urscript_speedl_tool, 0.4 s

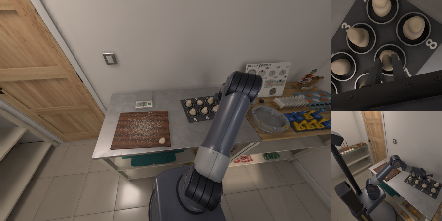R 423 628 633, 18 92 34, 89 0 -45, 22. Base. Head -10 48. Camera 707, 0 74 67, 100 0 0

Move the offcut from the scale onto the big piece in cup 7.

speedl(in_tool([-0.014, 0.000, 0.034, 0.00, 0.00, 0.00]), a=5)
rq_move(207)
set_base([0.000, 0.000, 0.000])
set_head([0.00, 0.00])
